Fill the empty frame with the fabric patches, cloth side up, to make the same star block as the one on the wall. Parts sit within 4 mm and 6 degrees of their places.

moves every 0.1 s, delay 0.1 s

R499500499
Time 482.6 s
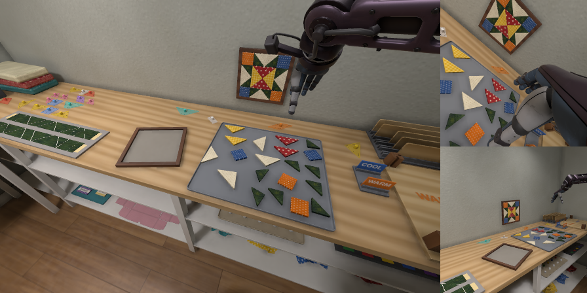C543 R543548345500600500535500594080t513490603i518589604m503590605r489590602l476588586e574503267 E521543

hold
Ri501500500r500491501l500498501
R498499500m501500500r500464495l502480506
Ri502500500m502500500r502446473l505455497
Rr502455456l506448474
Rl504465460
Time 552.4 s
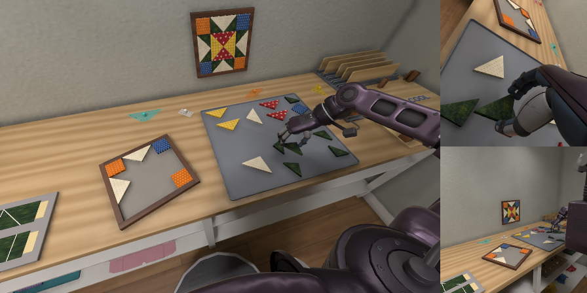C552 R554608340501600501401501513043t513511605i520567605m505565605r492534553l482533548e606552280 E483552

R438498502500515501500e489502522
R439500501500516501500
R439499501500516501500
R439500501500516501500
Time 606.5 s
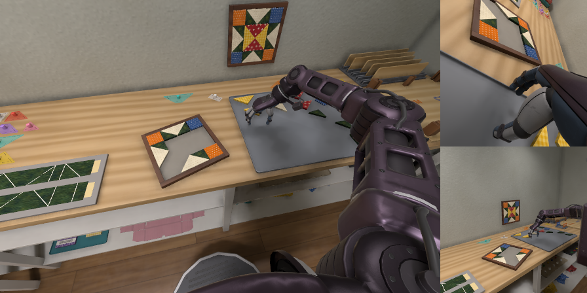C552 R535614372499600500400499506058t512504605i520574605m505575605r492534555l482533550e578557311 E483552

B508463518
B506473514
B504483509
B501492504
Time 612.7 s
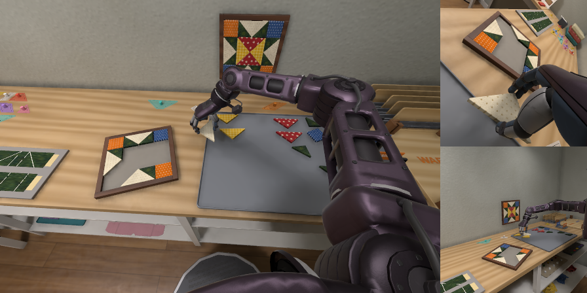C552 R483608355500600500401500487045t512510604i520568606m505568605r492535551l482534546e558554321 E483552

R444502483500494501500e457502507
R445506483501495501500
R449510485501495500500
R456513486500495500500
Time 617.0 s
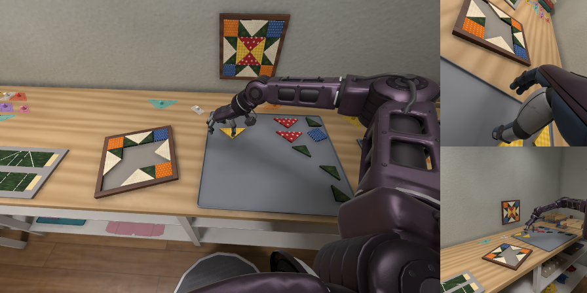C552 R503607352500600500404500528061t513502604i520577606m505577605r492534555l483533550e579547311 E483552

R554500507500516500500
R554500506500515499500
R555499507499515499500
R555499507500515500500
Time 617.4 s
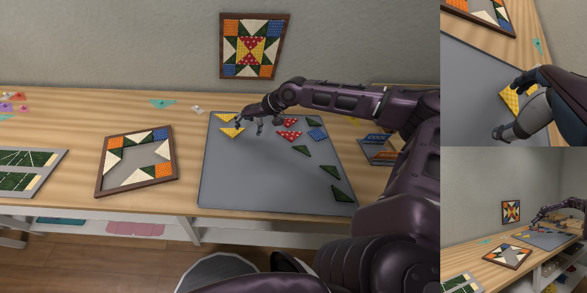C552 R526607355500600500412500548061t513502604i520577606m505577605r492534555l483533550e592548300 E483552

R555500507500516500500
R554500506500516499500
R554499507500516499500
R555499507500515499500
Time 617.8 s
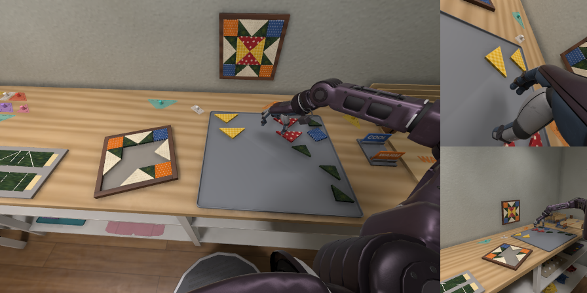C552 R548607359499600500425500566061t513502604i520577606m505577605r492534555l483533550e601550289 E483552

R555500507500515500500
R554502507500516500500
R554505507500516499500
R551509506500515499500
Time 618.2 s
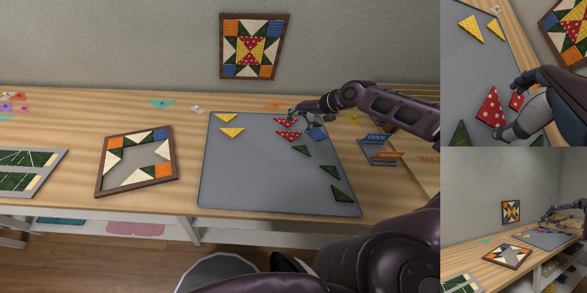C552 R571607362499600500442500581061t513502604i520577606m505577605r492534555l483533550e605550282 E483552

R546513506500513499500
R537517505500511499500
R526521504501508499500
R515518502
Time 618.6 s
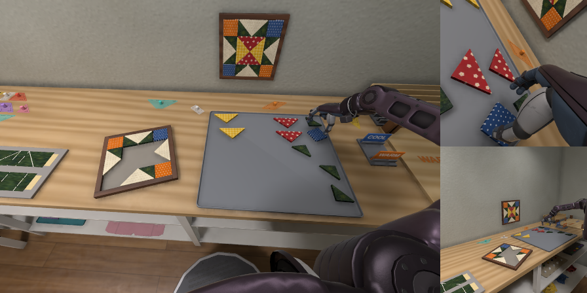C552 R590613365500600499458501591061t513502604i520577606m505577605r492534555l483533550e605551281 E483552

R505509500500502500500
hold
hold
hold
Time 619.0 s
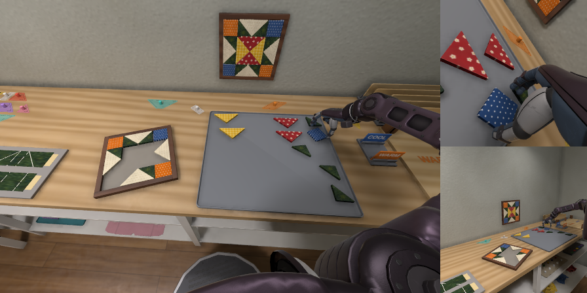C552 R594617365500600499462500592061t513502604i520577606m505577605r492534555l483533550e605552281 E483552

hold
hold
hold
R498499500
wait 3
R499504499
R499509499501499500500e499499504
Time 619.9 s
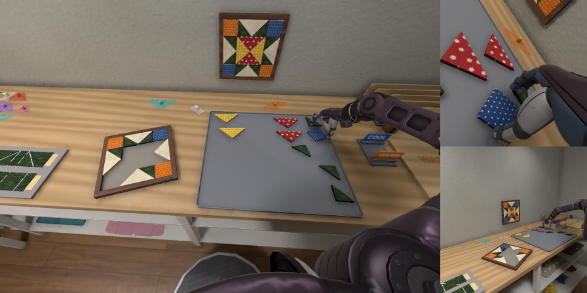C552 R594617365500600499462500592061t513502604i520577606m505577605r492534555l483533550e605552282 E483552

R499511499e498499504
R499509499
R499506499
R499503500t500506500i500496500m500495500
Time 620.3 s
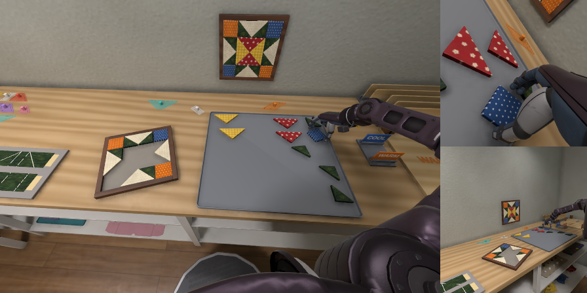C552 R594622365500600500461500592061t513502604i520577606m505577605r492534555l483533550e604553283 E483552

hold
R499500499t500506500m500495500
Ri500496500m500496500
Rt500500501i500496500m501500500
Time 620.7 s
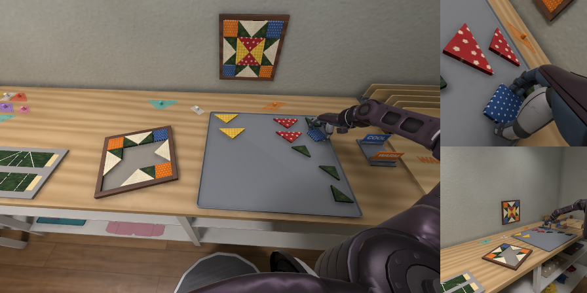C552 R594623365500600500461500592053t513507604i520573606m505572605r492534555l483533550e604553283 E483552

Rt500503500i499500500m500499500
R499498499t500506500i500501500m500499500r500500498l500500499
R499489499m500498500l500500498
R499480500i500499500r500500497
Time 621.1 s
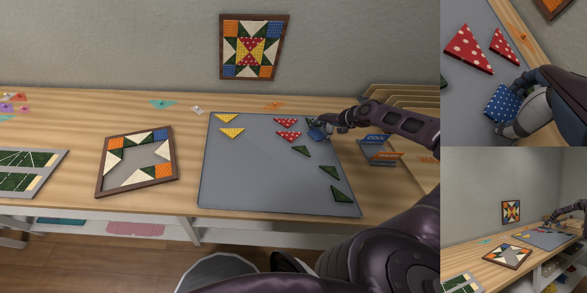C552 R594623365500600500461500592052t513508605i520573606m505572605r492534554l482533549e604553283 E483552

R499483500t500504500i500498500m500497500l500500498
R499492499
Rr499501499l500501499
hold
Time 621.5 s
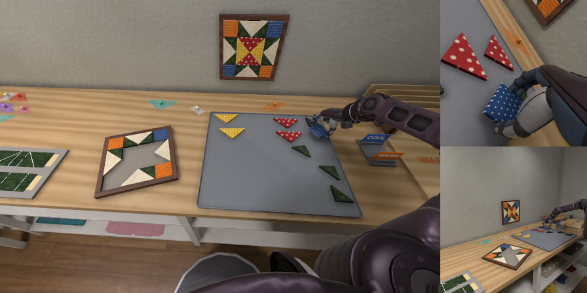C552 R594618365500600500461500592051t513508605i520573606m505572605r492534552l482533547e605552281 E483552

hold
R492489498500499499500
R483479495500497499500
R472476492500494500500
R462481489500492500500
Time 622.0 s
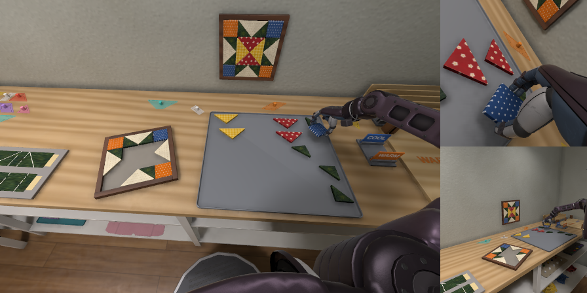C552 R592614364500600500459500591051t513508605i520573606m505572605r491535551l482534547e606551280 E483552

R453487487500489500500
R446492485500488500500
R443496484500487501500
R442498484499487501500
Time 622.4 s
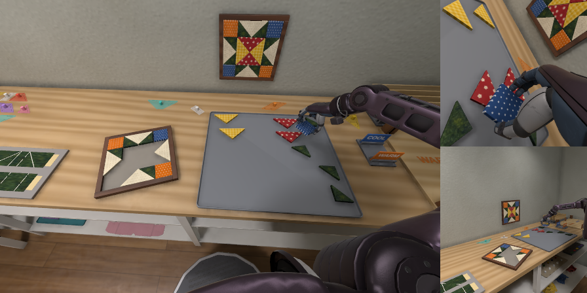C552 R574608360501600501447500585051t513508605i520573606m505572605r491535551l482534547e607551278 E483552

R443500484499487500500
R443500484500487500500
R443500484500487500500
R443500483500487501500
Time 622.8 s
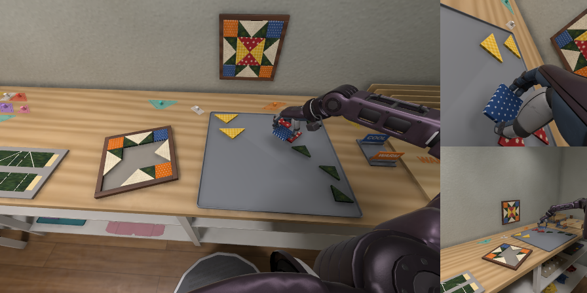C552 R551608353501600500433500574051t513508605i520573606m505572605r491535551l482534547e604551283 E483552

R444499484500487501500
R443499484500487500500
R444500484500488500500
R444500484500488500500
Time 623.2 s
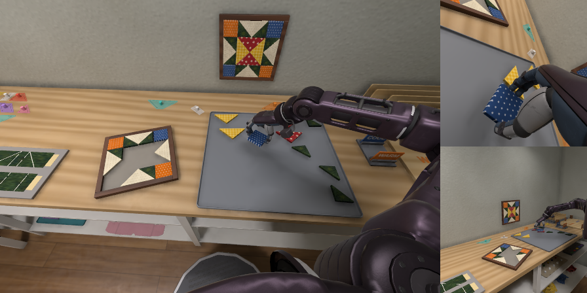C552 R528607347500600500420500560051t513508605i520573606m505572605r491535551l482534547e599551293 E483552

R444499484500487501500
R444499484500487500500
R444500484500487500500
R443500484500487500500
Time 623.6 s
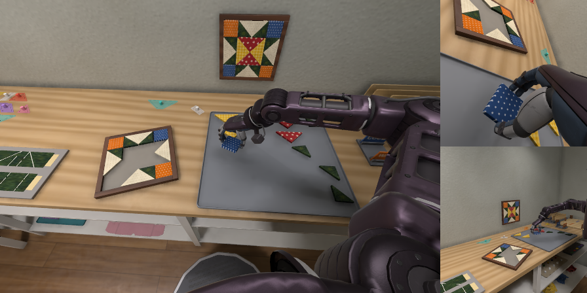C552 R506607340500600500411500545051t513508605i520573606m505572605r491535551l482534547e588553305 E483552

R444500484500487501500
R444499484500488501500
R444499483500488500500
R443499483500487500500
